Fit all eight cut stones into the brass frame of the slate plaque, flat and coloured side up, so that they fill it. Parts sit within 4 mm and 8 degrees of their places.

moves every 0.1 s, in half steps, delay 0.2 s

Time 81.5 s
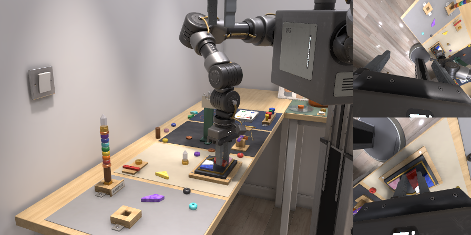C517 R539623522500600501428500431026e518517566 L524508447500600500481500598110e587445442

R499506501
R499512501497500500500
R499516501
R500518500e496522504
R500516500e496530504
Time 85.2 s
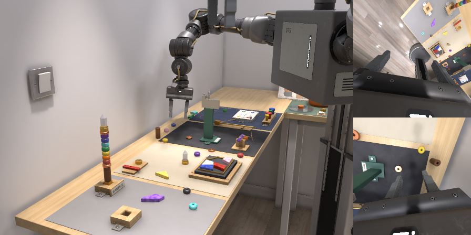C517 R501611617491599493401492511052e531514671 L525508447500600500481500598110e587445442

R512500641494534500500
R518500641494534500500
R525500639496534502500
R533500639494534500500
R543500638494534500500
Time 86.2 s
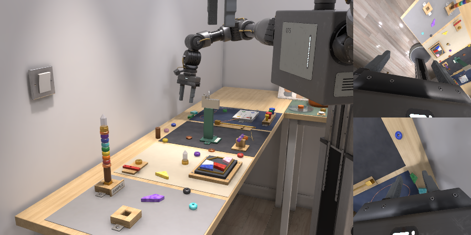C517 R513611685486598489423496564052e580525701 L525508447500600500481500598110e587445442

R547558575494524500500
R531542549497516500500
R515520522
hold
R501500499500502500500
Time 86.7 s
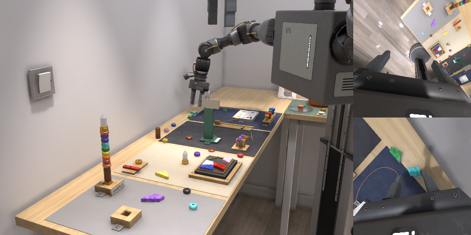C517 R526623707483598487440500580052e591527703 L525508447500600500481500598110e587445442

hold
hold
hold
R497512503
R494526503
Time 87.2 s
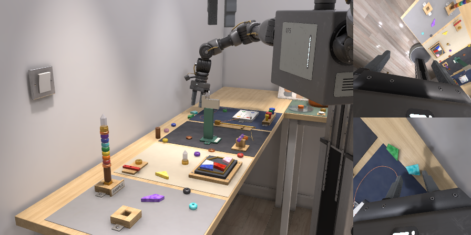C517 R527624708483598487441500581052e592527703 L525508447500600500481500598110e587445442

R494536500
R493536496
R496528496
R496518499
R499508499
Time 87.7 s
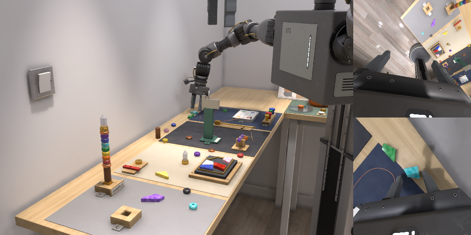C517 R526630708483598487441500581052e587527703 L525508447500600500481500598110e587445442

hold
hold
R500500500500502500480
Re497492503
hold
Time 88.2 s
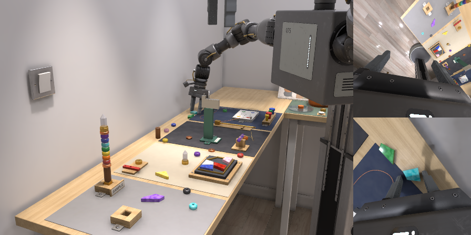C517 R525633707483598487441500581052e585527702 L525508447500600500481500598110e587445442

hold
hold
R500500500
R500500500500500500495
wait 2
R500488500
R500472497
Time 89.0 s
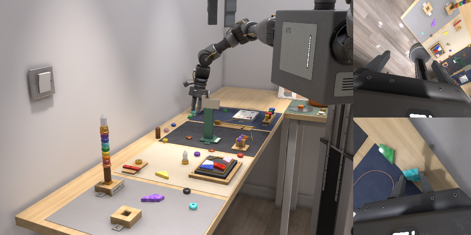C517 R525633707483598488442500581036e585526702 L525508447500600500481500598110e587445441

R497444483500498500500
R493424463
R481412430500496500500
R473418400500494500500
R464440378500494500500
